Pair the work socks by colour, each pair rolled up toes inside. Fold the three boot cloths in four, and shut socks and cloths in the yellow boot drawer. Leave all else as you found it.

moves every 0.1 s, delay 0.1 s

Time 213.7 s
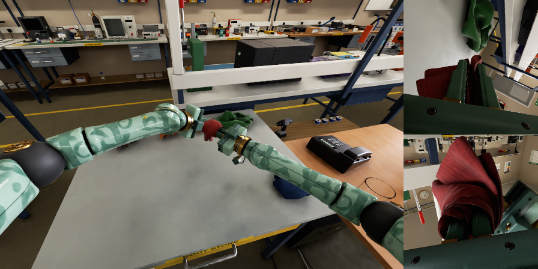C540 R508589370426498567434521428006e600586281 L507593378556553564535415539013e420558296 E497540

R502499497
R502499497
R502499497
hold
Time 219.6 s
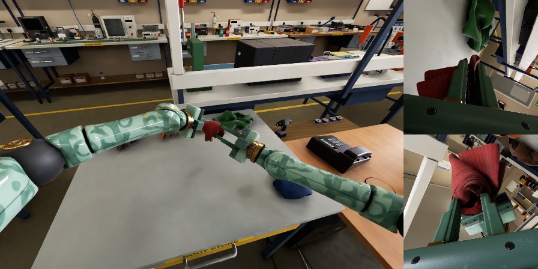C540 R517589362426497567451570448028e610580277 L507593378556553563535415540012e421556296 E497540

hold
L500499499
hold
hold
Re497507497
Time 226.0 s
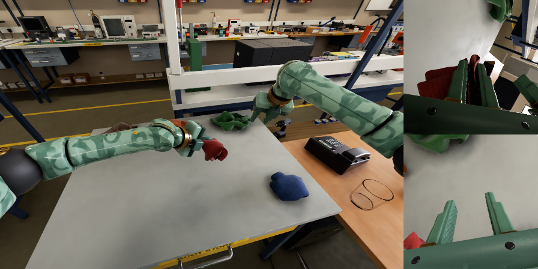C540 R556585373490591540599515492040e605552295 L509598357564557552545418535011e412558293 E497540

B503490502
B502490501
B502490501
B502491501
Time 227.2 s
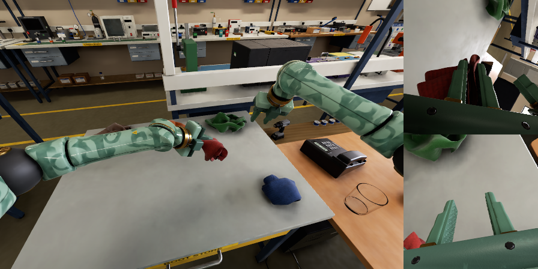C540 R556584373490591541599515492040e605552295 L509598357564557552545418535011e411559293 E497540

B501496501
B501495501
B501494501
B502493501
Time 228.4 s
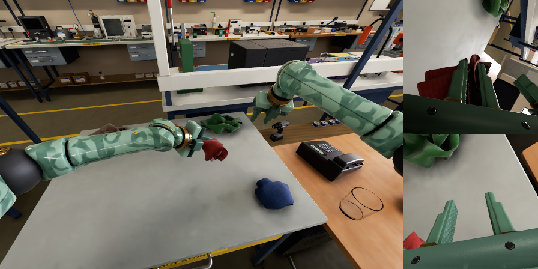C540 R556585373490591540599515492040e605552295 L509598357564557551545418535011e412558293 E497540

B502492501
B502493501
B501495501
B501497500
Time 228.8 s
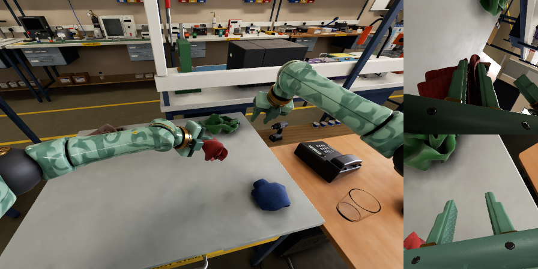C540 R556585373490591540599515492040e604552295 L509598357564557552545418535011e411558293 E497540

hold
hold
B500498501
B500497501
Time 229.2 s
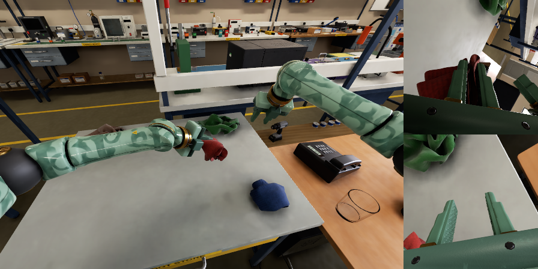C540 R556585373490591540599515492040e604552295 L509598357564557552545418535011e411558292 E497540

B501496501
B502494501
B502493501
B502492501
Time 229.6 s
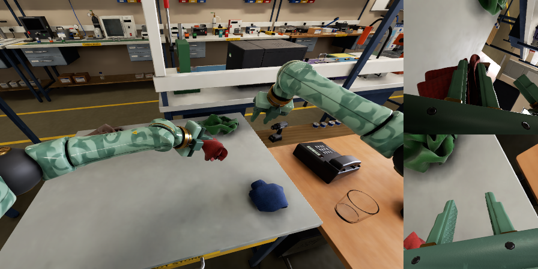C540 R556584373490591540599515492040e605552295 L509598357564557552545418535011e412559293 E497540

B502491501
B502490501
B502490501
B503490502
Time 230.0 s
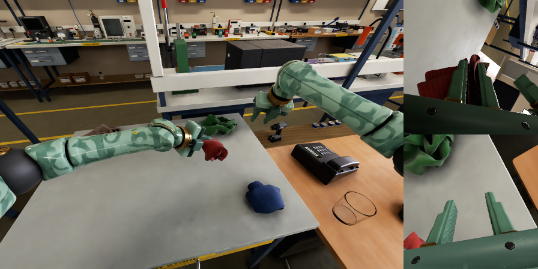C540 R556584373490591540599515492040e605552295 L509598357564557552545418535011e412559293 E497540

B503491502
B502491501
B502491501
B502492501
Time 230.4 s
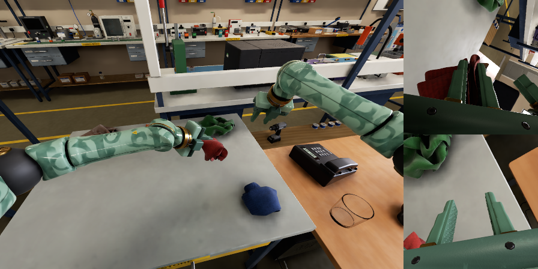C540 R556585373490591540599515492040e605552295 L509598357564557552545418535011e412558293 E497540

B502494501
B501495501
B501496500
hold
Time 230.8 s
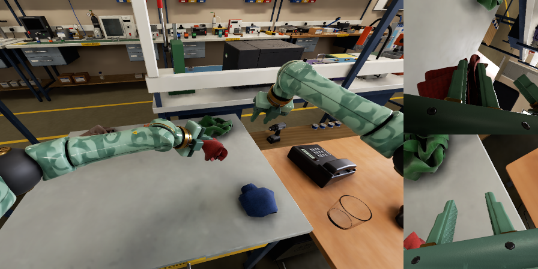C540 R556585373490591540599515492040e604552295 L509598357564557552545418535011e411558292 E497540

hold
B500498501
B501496501
B501494501
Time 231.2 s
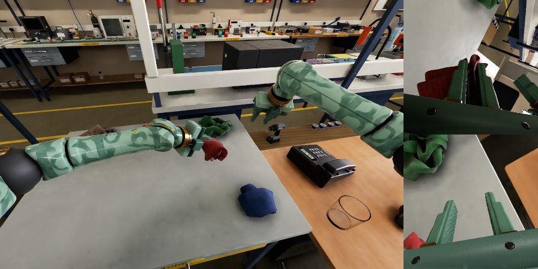C540 R556584373490591541599514492040e605552295 L509598357564557552545418535011e412559293 E497540

B502493501
B502492501
B502491501
B502491501
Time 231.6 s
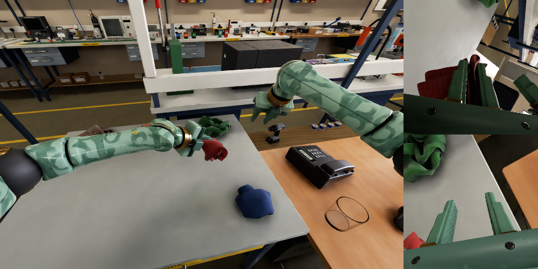C540 R556585373490591540599515492040e605552295 L509598357564557552545418535011e412559293 E497540

B502491501
B502493501
B502495501
B501497501
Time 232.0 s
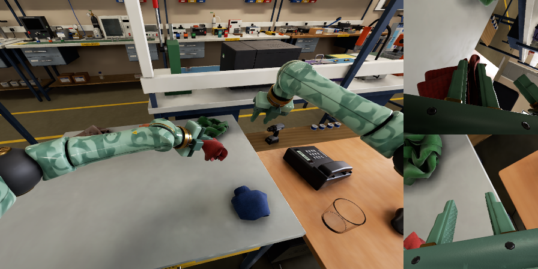C540 R556585373490591540599515492040e604552295 L509598357564557552545418535011e411559293 E497540

hold
hold
hold
hold
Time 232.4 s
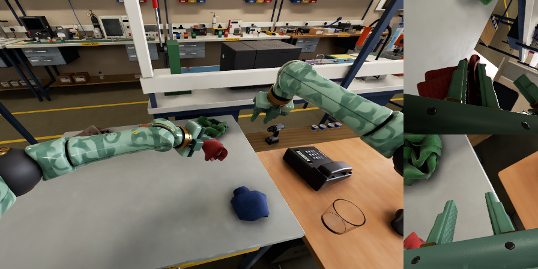C540 R556584373490591541599515492040e604552295 L509598357564557552545418535011e411559293 E497540

L505499502
L512499504
L518499506500501500500
L521500507
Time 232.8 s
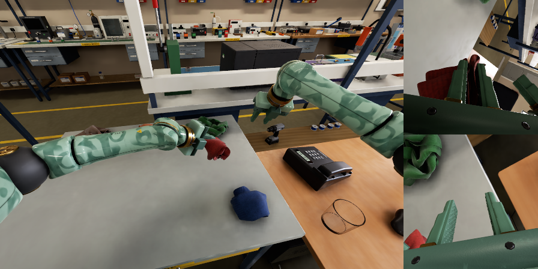C540 R556584373490591540599515492040e604552295 L512598358564557551545418535011e414559294 E497540

L522500508500501500500
L523500508
L523500508500501501500
L523500508500502501500
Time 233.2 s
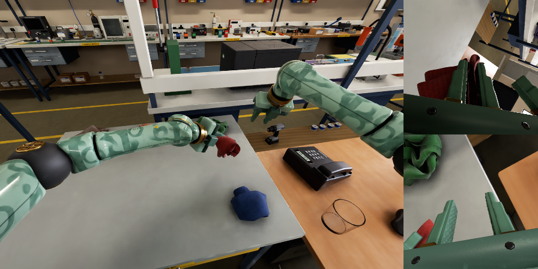C540 R556584373490591540599515492040e604552295 L523599363565558550546418535011e426558297 E497540

L523501508e526495505
L523502508500501500500
L523502508500501500500
L523502508500502500500
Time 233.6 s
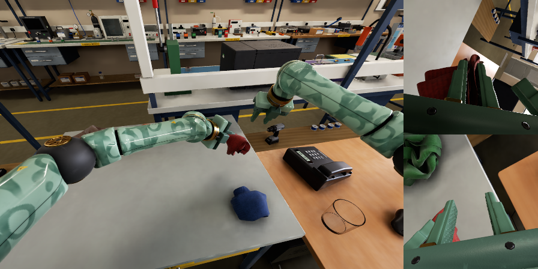C540 R556584373490591540599515492040e604552295 L532600366566558548547418534011e435557299 E497540

L522504508500502500500
L520507507500502501500
L515513505500502501500
L509519503500503500500
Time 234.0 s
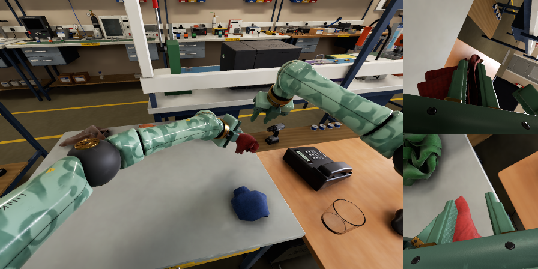C540 R556584373490591540599515492040e604552295 L542602370567559546548419533011e448558299 E497540

L504522501
L500524499
L494522496
L488519492
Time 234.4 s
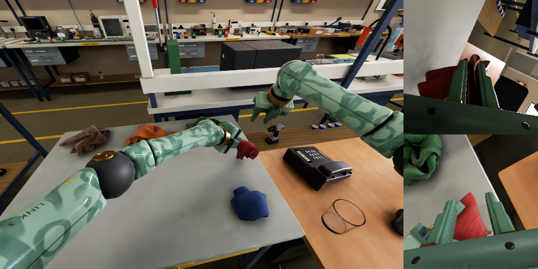C540 R556584373490591540599515492040e604552295 L543612370568558544549419532011e455565296 E497540

L485516490e480504501
L483515489e478503501
L482512488e476504500
L482511487e476506499
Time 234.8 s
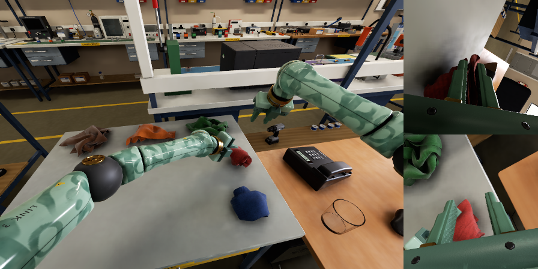C540 R556585373490591541599515492040e604552295 L536620366568558545549419532011e447568296 E497540

L486507490e481504499
L490505493
L495502496500500501500
hold
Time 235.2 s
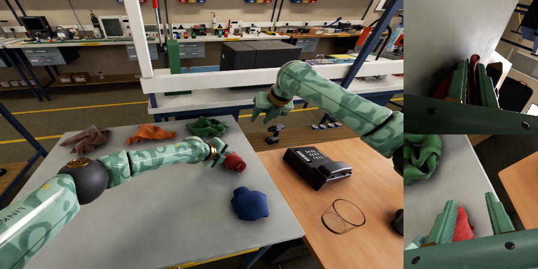C540 R556585373490591540599515492040e604552295 L531623362568559544549419532011e438570295 E497540

hold
hold
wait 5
L501497500500500500525
L502495501
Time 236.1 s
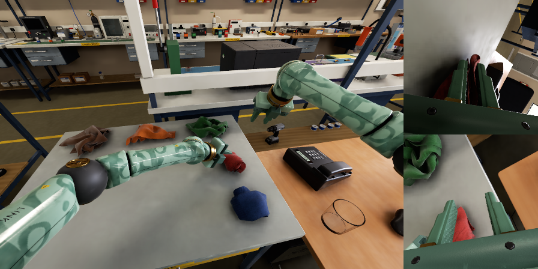C540 R556585373490591540599515492040e604552295 L531623362568559545549419532011e439570295 E497540

L503493502
L503494502
L502496501
hold
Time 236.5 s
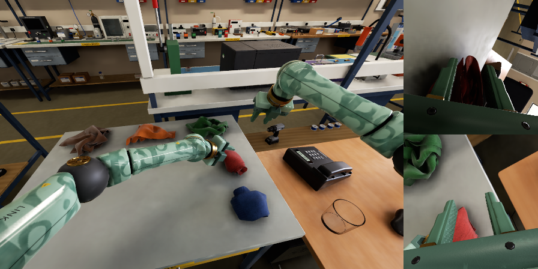C540 R556585373490591540599515492040e604552295 L532621363568559545549419532036e440568296 E497540

hold
hold
hold
L497500506
L494500512
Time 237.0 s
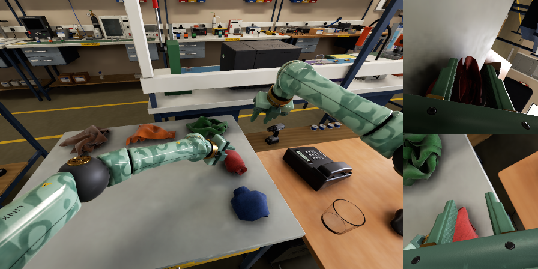C540 R556585373490591540599515492040e604552295 L532621364567559544549419532036e440568296 E497540

L488497516
L481494516
L478487509
L480480502
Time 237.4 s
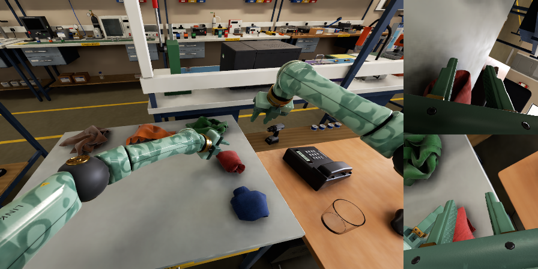C540 R556585373490591540599515492040e604552295 L526619370567559545549419532036e440568296 E497540

L479478497500500501500
L477480495500500502500e471483502
L475482493501500502500e471483500
L474484492501500503500e471484498
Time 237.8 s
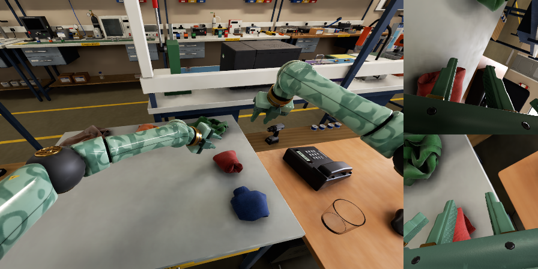C540 R556584373490591540599515492040e604552295 L516610369566560545550420532036e428562297 E497540

L474485490500501503500
L474486490500501503500
L474487490500500503500
L474488489500500503500
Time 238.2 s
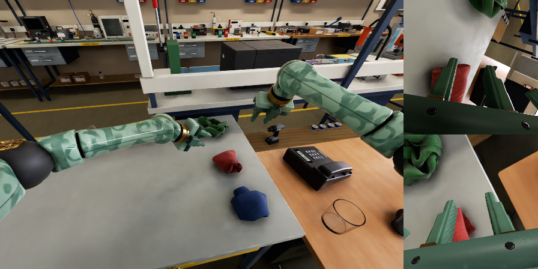C540 R556584373490591540599515492040e604552295 L505604365564562545554422531036e416556295 E497540

L474489488501500503500
L473489489
L473489488501500502500
L473489488501499502500
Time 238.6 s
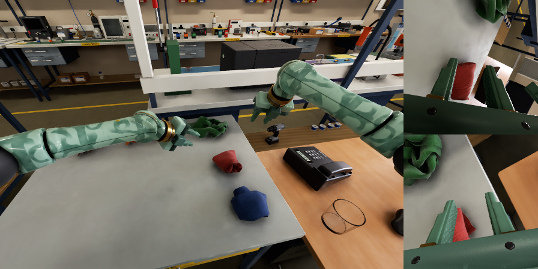C540 R556584373490591540599515492040e604552295 L492598359561564547557424530036e402551289 E497540

L473490488501499502500
L473490488e477490485
L473490487501499501500e477490483
L474490487502499501500
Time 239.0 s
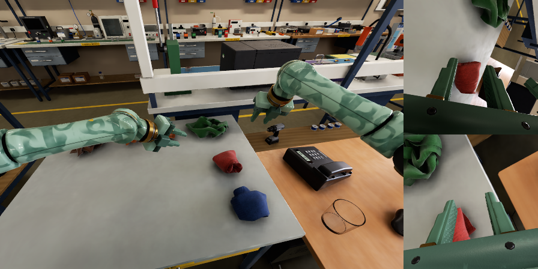C540 R556585373490591540599515492040e604552295 L480594354559564549558424530036e392548282 E497540

L474491486502499501500
L474492486501500502500
L474492486501500502500
L474492486501499501500
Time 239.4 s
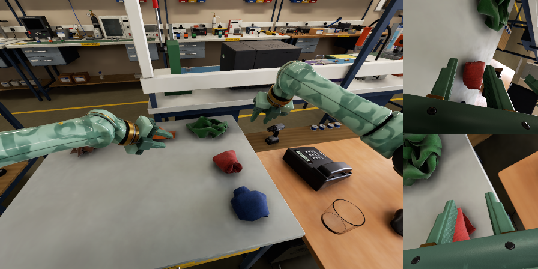C540 R556585373490591540599515492040e604552295 L468591348557564551560425528036e382546274 E497540

L474492485501499501500
L474493484501499501500
L474494484501499501500
L474494484502500502500
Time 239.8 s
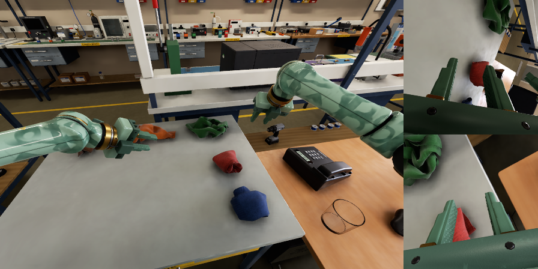C540 R556585373490591540599515492040e604552295 L458588343555564553560425528036e376544266 E497540

L474494484502500502500
L476495484501499501500
L481497487
L487498491500500501500
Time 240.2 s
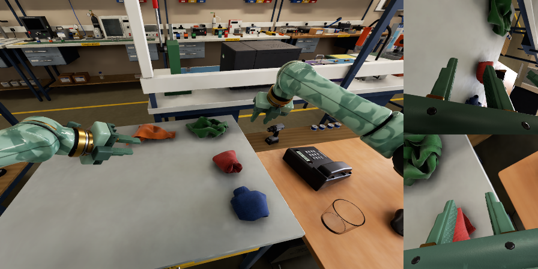C540 R556585373490591540599515492040e604552295 L447586336553564555561426527036e370543254 E497540

L494499495
hold
hold
B500501501
B499505511
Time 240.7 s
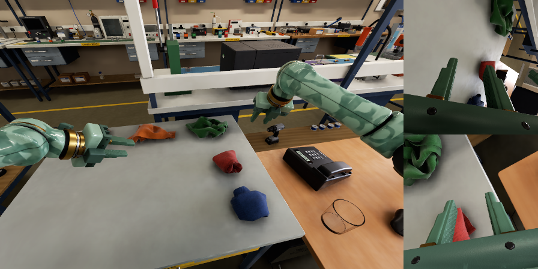C540 R556585373490591540599515492040e604552295 L445585334553564555562426527036e368543250 E497540

B498512528
B498518541
L496500499 B498520545
B498516536
